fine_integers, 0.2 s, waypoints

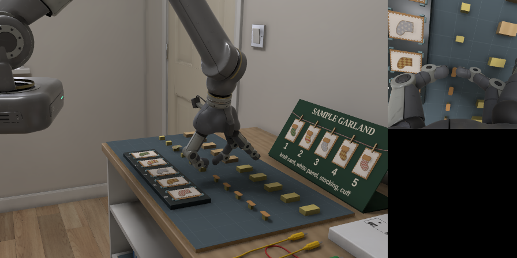R 538 26 53, -4 25 -97, 92 38 6, 13, tips 0 -19 158, 30 125 157, 0 17 160, -30 125 157. Base. Camera 334 -977 427, 15 95 -26, 99 -15 2
53797,2616,5322,-16418,-24632,-2790,1278,0,-1920,15768,3034,12456,15690,0,1688,16025,-3034,12506,15670,0,0,0

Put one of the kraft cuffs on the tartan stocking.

55127,1430,4845,-17969,-23509,-3169,1296,0,-1904,15835,3034,12462,15683,0,1649,16041,-3034,12501,15683,-2,0,3
